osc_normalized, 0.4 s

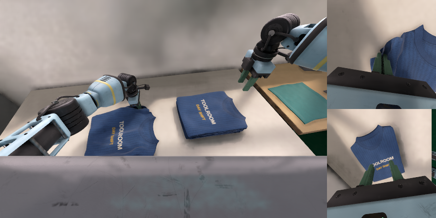R 505 -342 1075, 0 0 -100, -100 0 0, 43. L 589 150 822, 5 -14 -99, -100 -5 -4, 4. Base. Head 0 52. Camera 91 0 1432, 62 0 -79, 0 -100 0

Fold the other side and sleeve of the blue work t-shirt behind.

[0.000, 0.000, 0.000, 0.000, 0.000, 0.000, 0.22, -0.040, 0.061, 0.259, -0.014, -0.077, -0.362, 0.95, 0.000, 0.000, 0.000, 0.000, 0.000]
